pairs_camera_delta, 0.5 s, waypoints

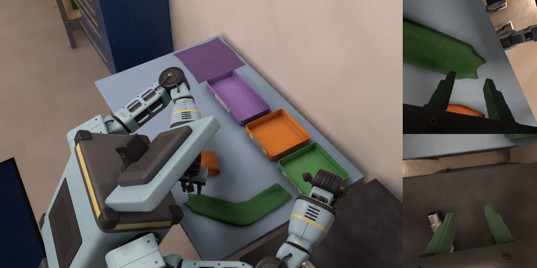R 369 277 1327, 5 65 76, 80 -48 36, 45. L -34 201 1479, 2 66 75, -98 -16 16, 44. Base. Camera 2167, -3 -65 -76

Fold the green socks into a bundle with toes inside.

R: position x=+8 y=+10 z=-14 rotation rx=+0.0 ry=+2.1 rz=+3.1 | L: position x=-5 y=+5 z=-5 rotation rx=+0.6 ry=+6.4 rz=+6.4 | base forward=+0 left=+0 turn_left=+0.0
